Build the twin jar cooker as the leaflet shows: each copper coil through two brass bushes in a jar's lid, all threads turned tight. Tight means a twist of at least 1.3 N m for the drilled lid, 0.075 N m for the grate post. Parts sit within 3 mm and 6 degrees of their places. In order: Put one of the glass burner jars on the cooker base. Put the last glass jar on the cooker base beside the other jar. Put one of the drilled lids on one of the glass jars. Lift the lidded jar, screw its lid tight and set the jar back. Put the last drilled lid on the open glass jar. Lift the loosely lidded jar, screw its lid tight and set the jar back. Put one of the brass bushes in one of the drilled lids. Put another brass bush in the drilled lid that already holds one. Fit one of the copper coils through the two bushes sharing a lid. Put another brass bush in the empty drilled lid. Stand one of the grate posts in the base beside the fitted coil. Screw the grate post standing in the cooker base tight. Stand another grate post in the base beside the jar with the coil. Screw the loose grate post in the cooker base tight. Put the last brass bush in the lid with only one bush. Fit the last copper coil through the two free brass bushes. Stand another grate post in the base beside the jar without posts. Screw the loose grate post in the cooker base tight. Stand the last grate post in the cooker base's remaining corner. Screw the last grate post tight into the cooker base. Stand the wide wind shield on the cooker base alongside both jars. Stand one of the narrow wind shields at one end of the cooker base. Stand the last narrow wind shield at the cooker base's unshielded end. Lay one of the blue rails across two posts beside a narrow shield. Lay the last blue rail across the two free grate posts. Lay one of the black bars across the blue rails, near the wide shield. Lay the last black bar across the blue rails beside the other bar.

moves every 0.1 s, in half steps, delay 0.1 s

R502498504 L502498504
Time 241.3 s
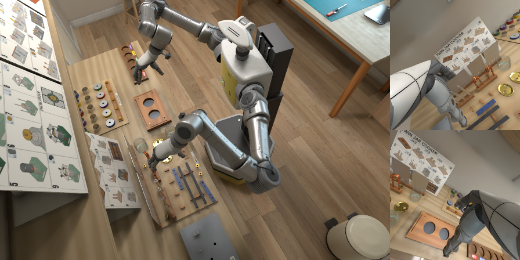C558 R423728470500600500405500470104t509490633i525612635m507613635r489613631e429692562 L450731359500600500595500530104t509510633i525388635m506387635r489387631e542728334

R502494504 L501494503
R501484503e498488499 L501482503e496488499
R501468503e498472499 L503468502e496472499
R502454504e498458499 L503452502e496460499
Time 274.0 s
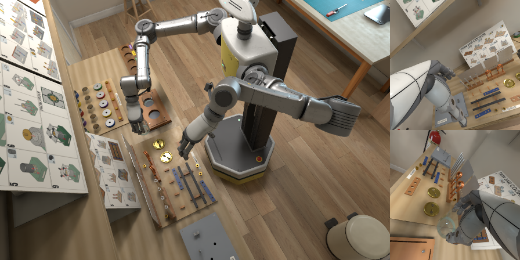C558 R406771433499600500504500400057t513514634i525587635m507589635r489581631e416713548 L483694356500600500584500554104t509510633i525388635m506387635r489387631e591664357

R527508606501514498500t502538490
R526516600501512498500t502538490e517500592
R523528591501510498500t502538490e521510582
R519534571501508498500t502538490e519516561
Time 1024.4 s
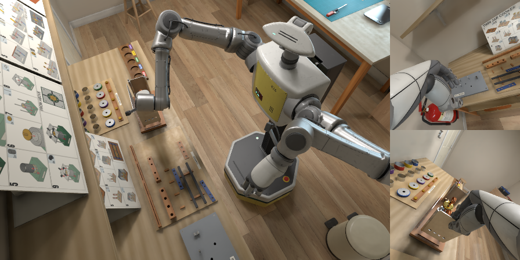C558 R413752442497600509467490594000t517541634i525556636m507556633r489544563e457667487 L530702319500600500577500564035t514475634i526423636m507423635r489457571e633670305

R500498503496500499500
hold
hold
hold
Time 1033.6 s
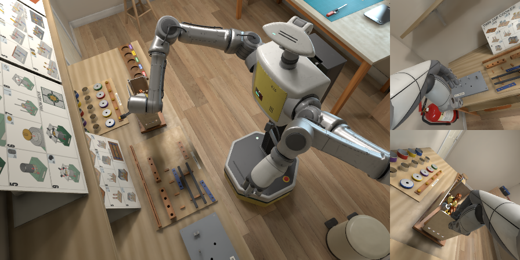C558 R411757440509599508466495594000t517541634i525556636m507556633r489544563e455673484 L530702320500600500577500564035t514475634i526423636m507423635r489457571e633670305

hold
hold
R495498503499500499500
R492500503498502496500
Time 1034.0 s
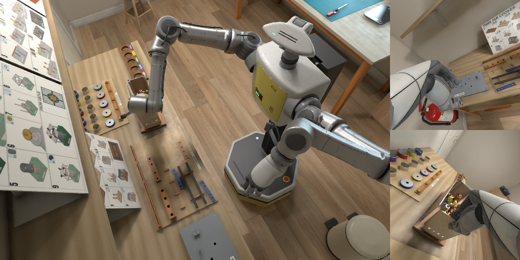C558 R411757440509599508466495594000t517541634i525556636m507556633r489544563e454673484 L530702320500600500577500564035t514475634i526423636m507423635r489457571e633670305

R498502506497502500500
R507502507498500506500
R515502508496500510500
R516504509496500510500
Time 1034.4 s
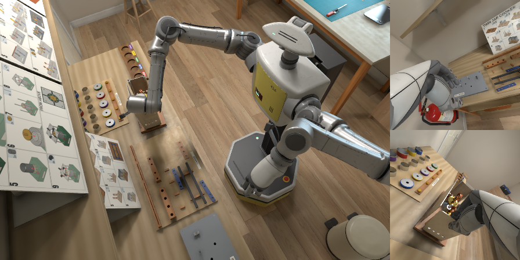C558 R410758441508599507467496594000t517541634i525556636m507556633r489544563e454673485 L529702320500600500577500564035t514475634i526423636m507423635r489457571e633670305

R513512509
R507518507497500503500
R503520503e497508492
R501516501
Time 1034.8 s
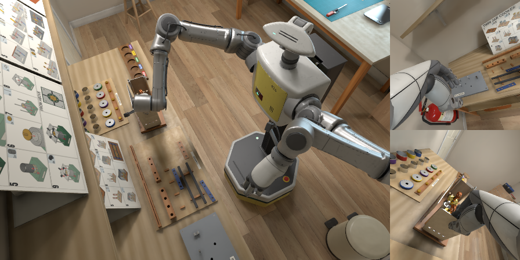C558 R412760442503600505467496594000t517541634i525556636m507556633r489544563e454673487 L530702320500600500577500564035t514475634i526423636m507423635r489457571e633670305

hold
hold
hold
R502498504
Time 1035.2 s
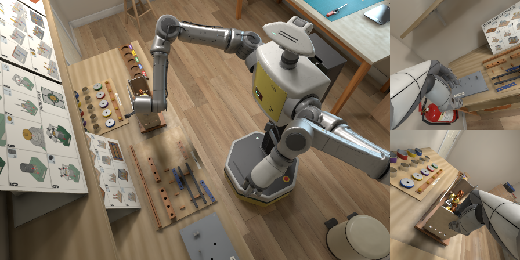C558 R412762441503600505467497594000t517541634i525556636m507556633r489544563e454673487 L530702320500600500577500564035t514475634i526423636m507423635r489457571e633670305

hold
R500496503
R500496503500500503500
R500498503499500504500
hold
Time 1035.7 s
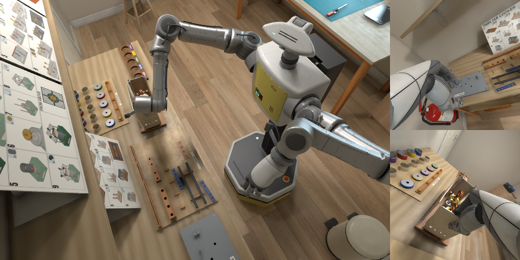C558 R412762442503600505467496594000t517541634i525556636m507556633r489544563e454673487 L530702320500600500577500564035t514475634i526423636m507423635r489457571e633670305

R500500503499500501500
R501502501
R501504501
R501506501
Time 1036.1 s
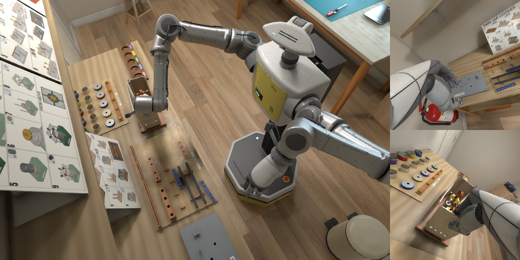C558 R412762441501600504467497594000t517541634i525556636m507556633r489544563e454673487 L530702320500600500577500564035t514475634i526423636m507423635r489457571e633670305

R500504503
R502502504
hold
hold
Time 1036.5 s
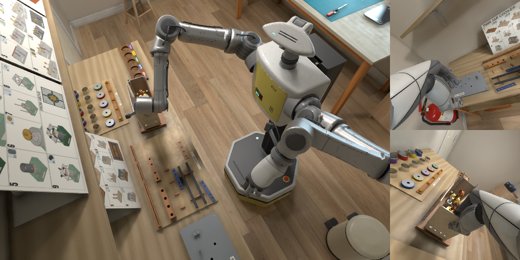C558 R412763441501600504467497594000t517541634i525556636m507556633r489544563e454674487 L530702320500600500577500564035t514475634i526423636m507423635r489457571e633670305

hold
R501502501
R501506501
R503510503
R503508503
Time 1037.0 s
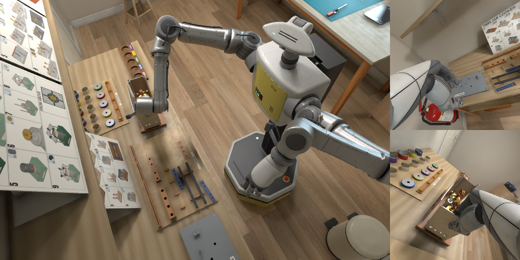C558 R412765441501600504467497594000t517541634i525556636m507556633r489544563e454674487 L530702320500600500577500564035t514475634i526423636m507423635r489457571e633670305

R503508503
R503506503
R504506504
R503506503
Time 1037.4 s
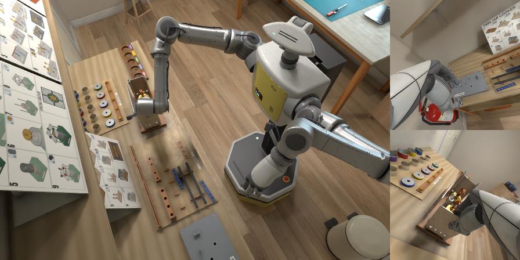C558 R413766441501600504467497594000t517541634i525556636m507556633r489544563e454675486 L530702320500600500577500564035t514475634i526423636m507423635r489457571e633670305

R502506504
Ri499500500m500503501
Ri500501500m500504502
hold
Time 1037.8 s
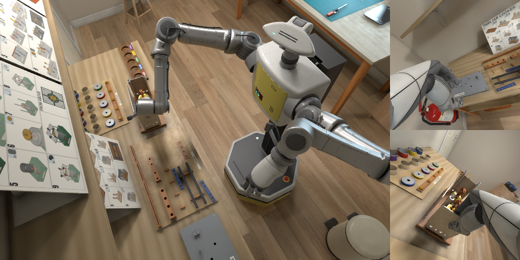C558 R413767441501600504467497594000t517541634i524556636m507558634r489544563e453676486 L530702320500600500577500564035t514475634i526423636m507423635r489457571e633670305

Rt500503499m500501500
Rt500501500m500499499
Rt500499500i500501500
hold
Ri500504501m500501500
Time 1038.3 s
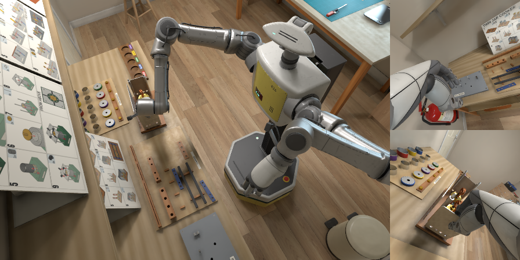C558 R413767441501600504467496594002t517539635i524554636m507559634r489544563e453676486 L530702320500600500577500564035t514475634i526423636m507423635r489457571e633670305

Rt500500499
Rt500498500i500506501m500503500
Rt499494500i501513501m500507501r500500502
Rt499492500i501517500m500509501r500498504
Rt499495500i501510500r500500508
